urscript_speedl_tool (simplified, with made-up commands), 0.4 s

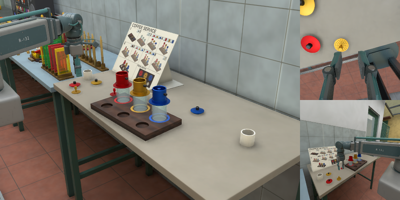R -336 477 1400, 1 100 0, 35 -1 -94, 30. Base. Camera 585, -1 41 91, 100 2 0

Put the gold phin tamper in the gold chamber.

speedl(in_tool([-0.017, -0.029, 0.068, 0.00, 0.00, -0.02]), a=5)
rq_move(175)
set_base([0.000, 0.000, 0.000])
